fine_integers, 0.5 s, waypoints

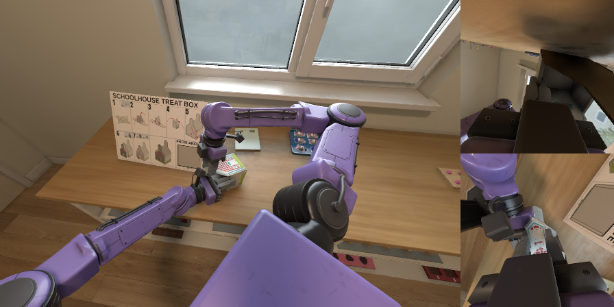R 383 -289 134, 7 22 -97, 94 -34 0, 31. L 316 -331 67, -32 -91 -25, 94 -33 0, 6. Base. Head -51 49. Camera 99 -60 622, 42 -51 -75, -77 -63 0
38326,-28884,13363,-24502,-17181,-2818,3088,31552,-33145,6747,16677,11763,-12958,559,0,0,0,-8857,8523

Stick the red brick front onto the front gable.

38180,-29219,13888,-24485,-17174,-2804,4588,31508,-33141,6581,16783,11819,-12910,0,5,0,4,-8851,8523
